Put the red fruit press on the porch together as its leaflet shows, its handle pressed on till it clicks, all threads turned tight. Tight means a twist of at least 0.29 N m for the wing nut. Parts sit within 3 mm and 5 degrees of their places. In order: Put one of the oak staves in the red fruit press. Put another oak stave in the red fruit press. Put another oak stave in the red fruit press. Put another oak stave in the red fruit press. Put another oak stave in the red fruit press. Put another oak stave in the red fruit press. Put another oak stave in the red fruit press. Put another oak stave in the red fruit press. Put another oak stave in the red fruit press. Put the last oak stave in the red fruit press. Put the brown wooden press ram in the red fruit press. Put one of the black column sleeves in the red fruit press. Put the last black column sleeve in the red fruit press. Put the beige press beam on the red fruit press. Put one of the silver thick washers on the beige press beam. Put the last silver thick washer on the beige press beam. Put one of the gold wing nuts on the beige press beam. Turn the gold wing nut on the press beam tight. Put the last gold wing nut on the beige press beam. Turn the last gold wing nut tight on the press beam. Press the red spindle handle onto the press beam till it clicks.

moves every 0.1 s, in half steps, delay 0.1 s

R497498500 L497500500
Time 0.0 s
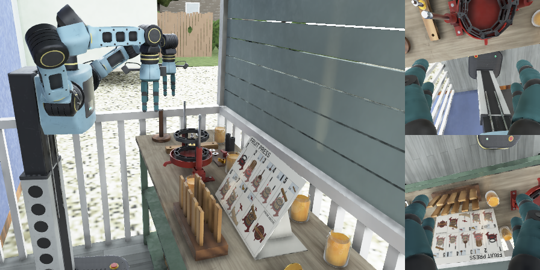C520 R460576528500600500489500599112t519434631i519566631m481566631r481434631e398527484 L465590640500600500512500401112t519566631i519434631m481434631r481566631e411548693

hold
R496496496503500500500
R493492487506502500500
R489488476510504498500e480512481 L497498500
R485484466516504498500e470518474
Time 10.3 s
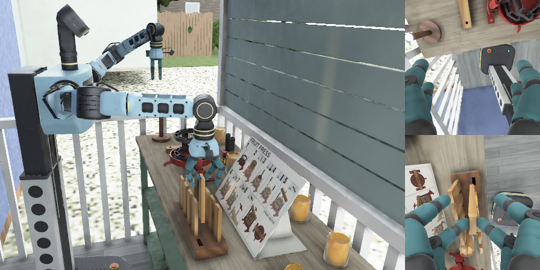C520 R505616475501600500401501484057t519464631i519536631m481512630r481488629e428562478 L446579680500600500511500401112t519566631i519434631m481434631r481566631e385559711

R498340542500548503500
R499348562501552501500
R499360582501554501500
R502384609500558500500
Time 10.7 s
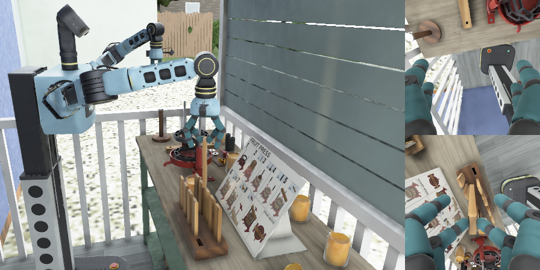C520 R505588482501600500401501512057t519464631i519536631m481512630r481488629e431552485 L446579680500600500511500401112t519566631i519434631m481434631r481566631e385559711

R504412633499558501500e523450577
R504452650499560501500
R502488658500560500500
R492516660503560500500
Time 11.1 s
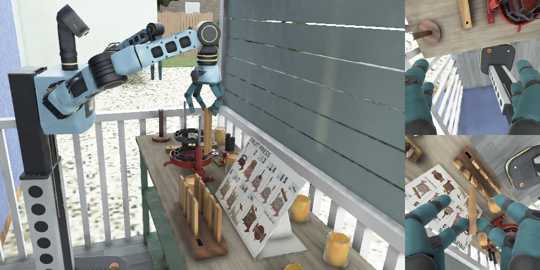C520 R506571507500600499413501550057t519464631i519536631m481512630r481488629e435542499 L446579681500600500511500401112t519566631i519434631m481434631r481566631e385559711

R477532658503558500500
R462538654503558500500
R448540651503556500500
R438540650503554500500
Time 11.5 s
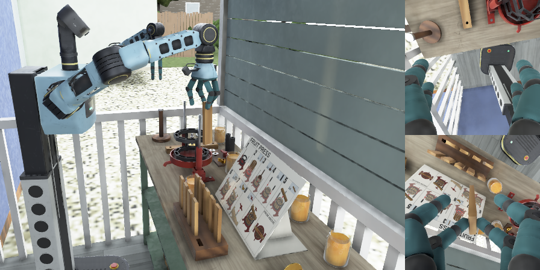C520 R503576534501600498436502577057t519464631i519536631m481512630r481488629e436541502 L446579681500600500511500401112t519566631i519434631m481434631r481566631e385559711

R430540646504552501500e502482532
R426540642504548501500
R423540639504544501500
R419538635503540500500
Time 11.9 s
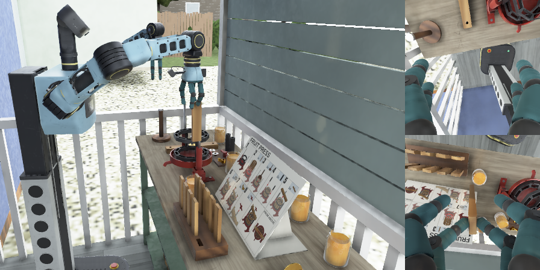C520 R493582557501600498460502592057t519464631i519536631m481512630r481488629e436538507 L446579681500600500511500401112t519566631i519434631m481434631r481566631e385559711

R421536627503534500500
R434530602504526501500
R450522576504518501500
R470512543
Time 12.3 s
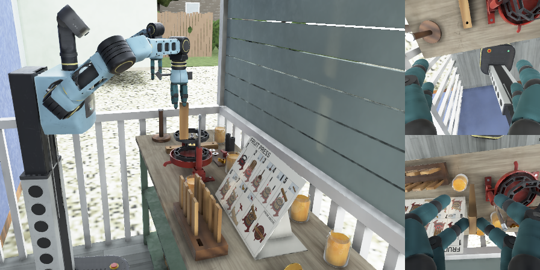C520 R480589579501600498481502598057t519464631i519536631m481512630r481488629e436535516 L446579681500600500511500401112t519566631i519434631m481434631r481566631e385559711

R485506519
hold
hold
hold
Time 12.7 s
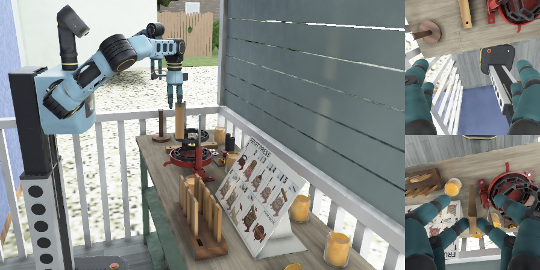C520 R476590585500600500485500599057t519464631i519536631m481512630r481488629e437534519 L446579681500600500511500401112t519566631i519434631m481434631r481566631e385559711

R497498497
hold
R497498494
R498498493
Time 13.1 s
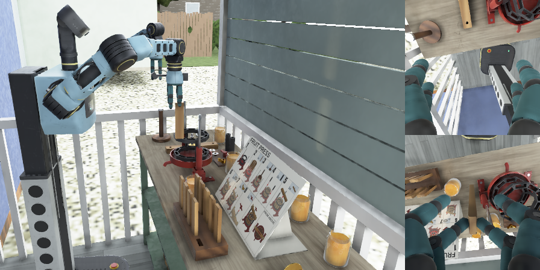C520 R476590585500600500485500599057t519464631i519536631m481512630r481488629e437535519 L446579681500600500511500401112t519566631i519434631m481434631r481566631e385559711

hold
hold
hold
hold
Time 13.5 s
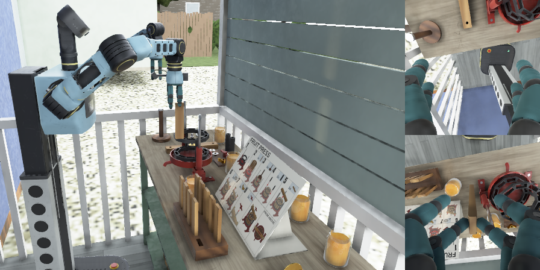C520 R476590584500600500485500599057t519464631i519536631m481512630r481488629e437535518 L446579681500600500511500401112t519566631i519434631m481434631r481566631e385559711

B501503499
B504512495
B507524489
B511535483
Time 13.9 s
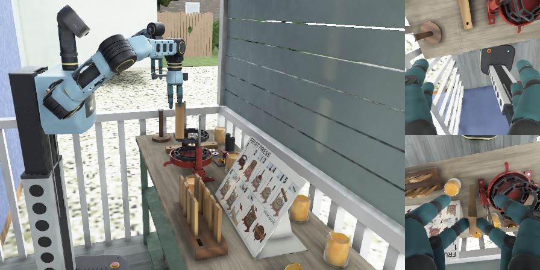C520 R477590586500600501486499599057t519464631i519536631m481512630r481488629e437535522 L448579683500600500510500400112t519566631i519434631m481434631r481566631e388559716

B514544479
B517551477
B518555476
B518554475
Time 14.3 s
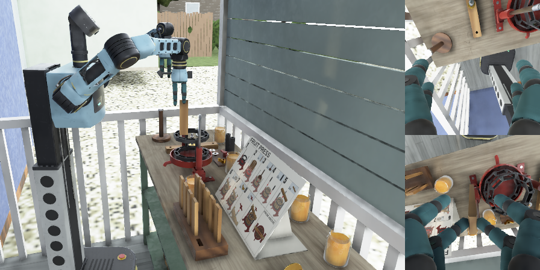C520 R481590599500600500492500600057t519464631i519536631m481512630r481488629e437535534 L458579698500600500504500400112t519566631i519434631m481434631r481566631e398559730

B516550477
R496498493500500500500 B514543480
B511534484
B507523489
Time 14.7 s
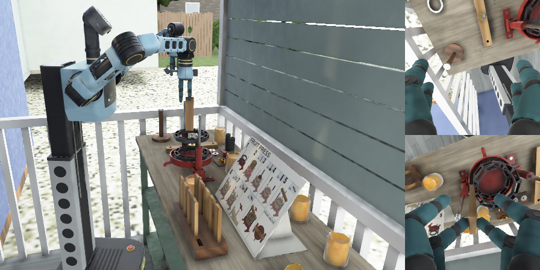C520 R487590614500600499499501600057t519464631i519536631m481512630r481488629e438535553 L471580714500600499497499400112t519566631i519434631m481434631r481566631e415559752

hold
hold
hold
hold
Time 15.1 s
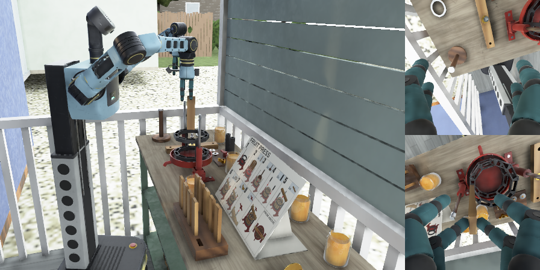C520 R487590615500600500500500600057t519464631i519536631m481512630r481488629e438534555 L472579714500600500496500400112t519566631i519434631m481434631r481566631e417559754

hold
hold
hold
hold
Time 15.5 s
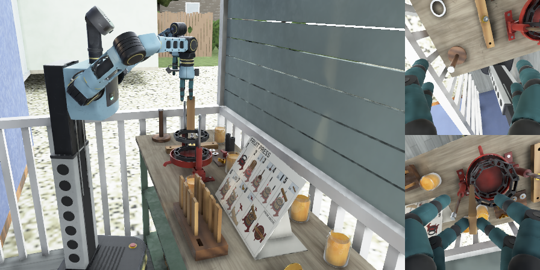C520 R487590615500600500500500600057t519464631i519536631m481512630r481488629e438535556 L472580715500600500496500400112t519566631i519434631m481434631r481566631e416559754

hold
hold
hold
hold
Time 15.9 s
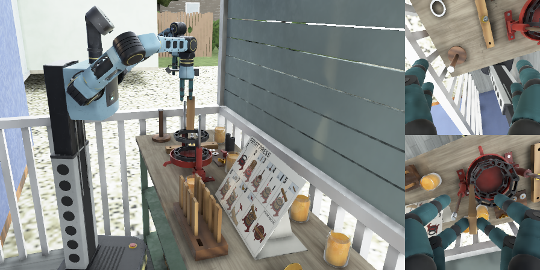C520 R487590615500600500500500600057t519464631i519536631m481512630r481488629e438535555 L472579714500600500496500400112t519566631i519434631m481434631r481566631e416559754

R500518503
R502538504500502500500
R502554504
R500554500
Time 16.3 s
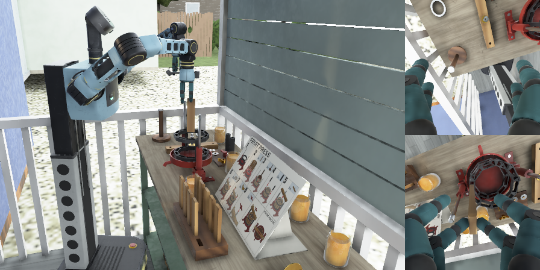C520 R487596616500600499500501600057t519464631i519536631m481512630r481488629e440536556 L472579714500600500496500400112t519566631i519434631m481434631r481566631e416559754

R499536499
R497518497
hold
hold
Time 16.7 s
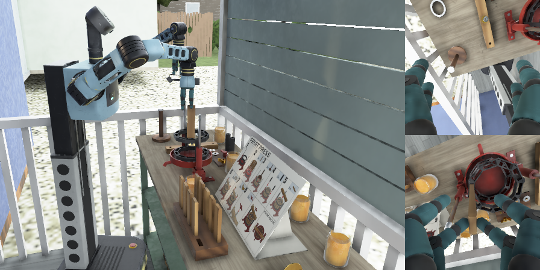C520 R488601616500600500500501600057t519464631i519536631m481512630r481488629e441538556 L472579714500600500496500400112t519566631i519434631m481434631r481566631e416559754

hold
R497500497
R497504497
R497510497
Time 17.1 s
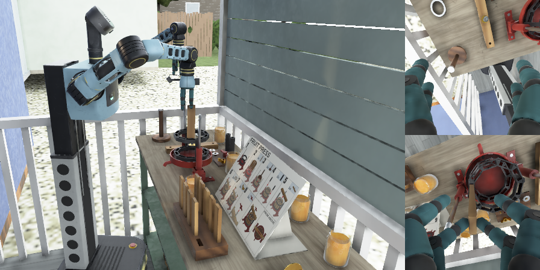C520 R488601616500600500500500600057t519464631i519536631m481512630r481488629e441538556 L472579714500600500496500400112t519566631i519434631m481434631r481566631e416559754

R496514499
R496516499
R497516497
R497512497
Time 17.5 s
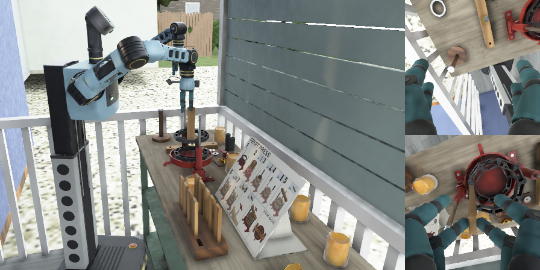C520 R487604616500600499500501600057t519464631i519536631m481512630r481488629e441538555 L472579714500600500496500400112t519566631i519434631m481434631r481566631e416559754

hold
hold
hold
R497524497
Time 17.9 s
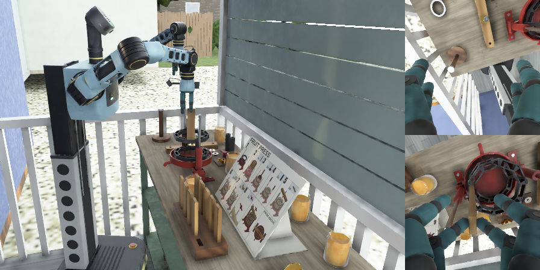C520 R487605616500600500500500600057t519464631i519536631m481512630r481488629e441539555 L472579714500600500496500400112t519566631i519434631m481434631r481566631e416559754

R498550496
R498578493
R498588493
R498582493
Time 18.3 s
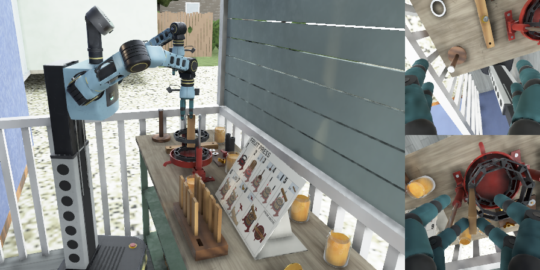C520 R488614615500600499500501600057t519464631i519536631m481512630r481488629e443541555 L472579714500600500496500400112t519566631i519434631m481434631r481566631e416559754

R497568494
R496556496
R496550499
R497546497
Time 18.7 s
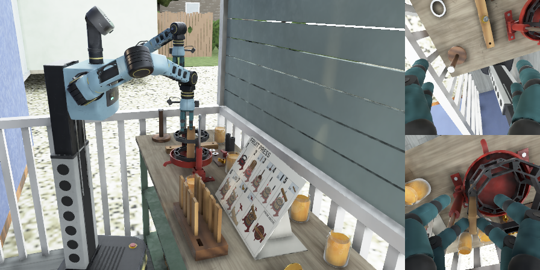C520 R488626615500600499500501600057t519464631i519536631m481512630r481488629e446546555 L472579714500600500496500400112t519566631i519434631m481434631r481566631e416559754

R497540497
R497526497
hold
hold
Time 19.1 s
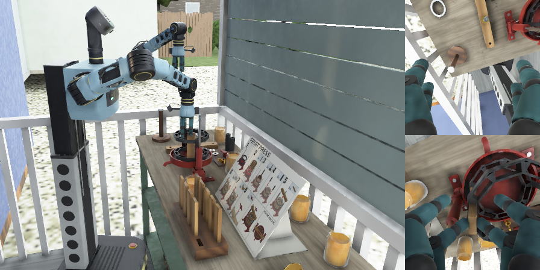C520 R488633615500600500500500600057t519464631i519536631m481512629r481488629e447549556 L472579714500600500496500400112t519566631i519434631m481434631r481566631e416559754

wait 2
Rm500495498r500505498
Rm500498499r500502499
Rt500499500i500501500m500501500r500499500
Rt500496500i500504500m500503500r500497500
Rt500494500i500506500m500505500r500495500 L497498497
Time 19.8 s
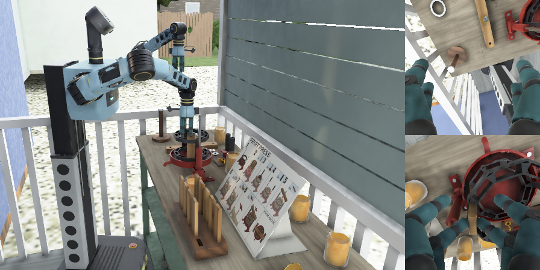C520 R487633615500600500500500600057t519463631i519537631m481513630r481487629e447549556 L472579714500600500496500400112t519566631i519434631m481434631r481566631e416559754

Rt500497500i500504500m500522501r500479501
R499498499t500502500i500499500m500521501r500479501
R499494499t500504500i500496500m500517501
R499474499t500504500
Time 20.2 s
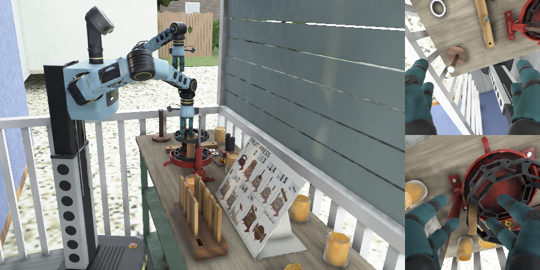C520 R488633615500600500500500600062t519461631i519539631m481533631r481468630e447549556 L472579714500600500496500400112t519566631i519434631m481434631r481566631e416559754

R497454492500496500500m500504500r500496500
R497446456500480500500r500498501
R498454415500458500500
R497478378500436500500
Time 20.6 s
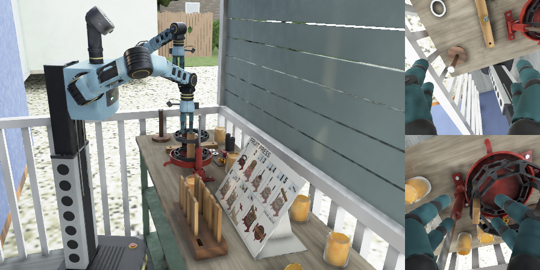C520 R488625609500600500490500599057t519463631i519537631m481536631r481464631e444546550 L472579715500600500496500400112t519566631i519434631m481434631r481566631e416559754

R498500360500420500500e453518401
R497514357500412500500e451528407
R498518363499408501500e450532414
R496518370499406501500e451544421
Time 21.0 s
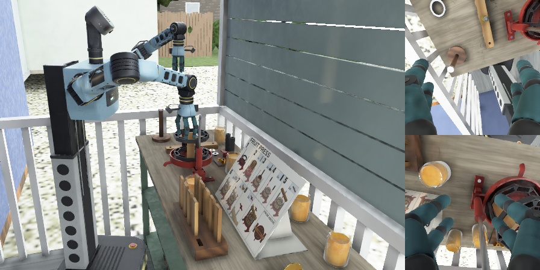C520 R488626585500600501443500582057t519463631i519537631m481536631r481464631e435550532 L472579714500600500496500400112t519566631i519434631m481434631r481566631e416559754

R496516373497406500500e450554425
R496518373497406500500e447552434
R496518370497408500500e448544445
R496518367499408499500e446536452
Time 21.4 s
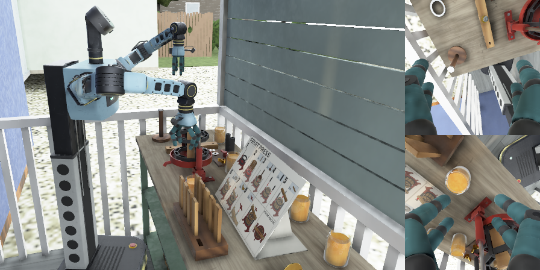C520 R488629563500600501408500538057t519463631i519537631m481536631r481464631e426559520 L472579714500600500496500400112t519566631i519434631m481434631r481566631e416559754

R496518361499408499500e448532459
R496518361499414499500e449538463
R496518364497424500500e458538471
R495516386497442500500
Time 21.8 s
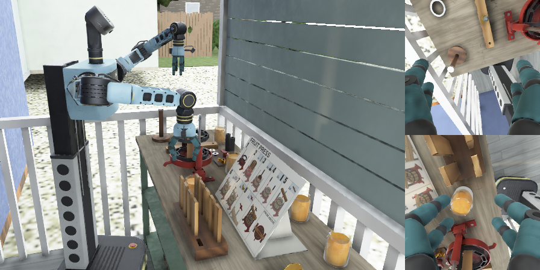C520 R488632539500600501401500487057t519463631i519537631m481536631r481464631e416565513 L472579714500600500496500400112t519566631i519434631m481434631r481566631e416559754

R496512411497462500500
R497508448497480500500
hold
hold
